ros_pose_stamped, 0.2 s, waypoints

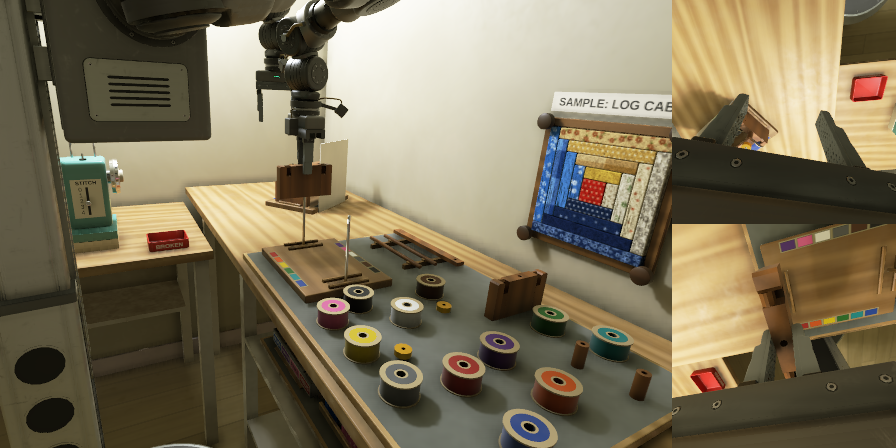R 418 89 1028, 0 0 -100, -7 -100 0, 19. L 450 321 1125, 0 0 -100, -92 39 0, 76. Base. Camera -32 -771 1206, 51 80 -31, 85 -52 4
right_pose: {position: {x: 0.4184, y: 0.0886, z: 1.0280}, orientation: {x: 0.999, y: -0.035, z: 0.001, w: 0.002}}
right_gripper: {position: 0.0192}
left_pose: {position: {x: 0.4505, y: 0.3205, z: 1.1248}, orientation: {x: 0.551, y: -0.834, z: 0.001, w: 0.002}}
left_gripper: {position: 0.0760}
base: {forward: 0.0000, left: 0.0000, turn_left: 0.000}

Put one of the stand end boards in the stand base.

right_pose: {position: {x: 0.4178, y: 0.0882, z: 1.0229}, orientation: {x: 0.999, y: -0.035, z: 0.002, w: 0.001}}
right_gripper: {position: 0.0001}
left_pose: {position: {x: 0.4504, y: 0.3203, z: 1.1249}, orientation: {x: 0.551, y: -0.835, z: 0.001, w: 0.002}}
